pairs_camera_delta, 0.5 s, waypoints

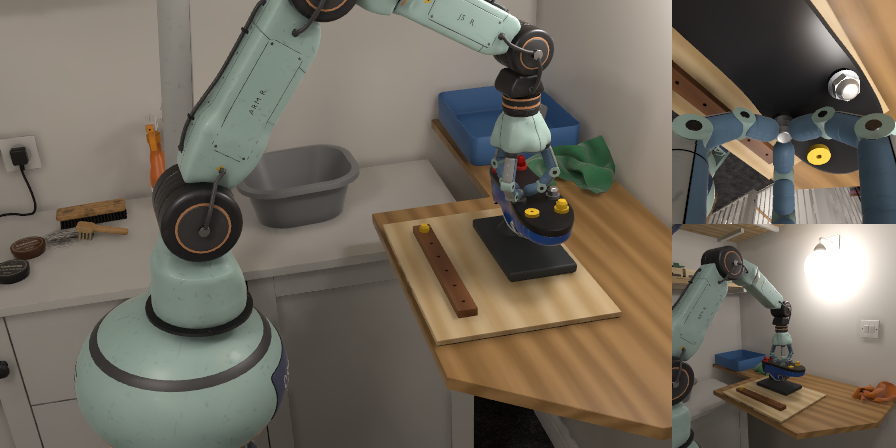R 304 -47 1423, 8 88 46, 49 37 -79, 11, tips 0 -14 132, 12 6 132, -12 6 132. Base. Camera 1690, -7 -88 -46

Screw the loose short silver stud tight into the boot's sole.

position x=+1 y=+1 z=+0 rotation rx=+5.1 ry=+58.6 rz=+30.5 grip=-11 thumb thumb_x=+0 thumb_y=+3 thumb_z=-2 index index_x=-4 index_y=-2 index_z=-3 middle middle_x=+4 middle_y=-2 middle_z=-2 | base forward=+0 left=+0 turn_left=+0.0
